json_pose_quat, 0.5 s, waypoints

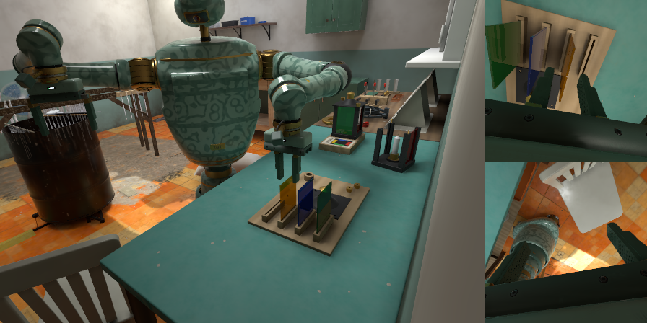R 403 -395 293, 0 0 -100, 0 -100 0, 110. L 553 152 146, 2 2 -100, -73 -69 -3, 34. Base. Camera 1161 -57 477, -90 14 -41, 17 98 -6
{"right": {"position": [0.403, -0.395, 0.293], "rotation": [0.000, -1.000, 0.000, 0.001], "gripper": 0.110}, "left": {"position": [0.553, 0.152, 0.146], "rotation": [0.012, -0.918, 0.396, -0.003], "gripper": 0.034}, "base": [0.000, 0.000, 0.000]}

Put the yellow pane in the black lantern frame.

{"left": {"position": [0.553, 0.153, 0.122], "rotation": [0.012, -0.918, 0.396, -0.004]}}
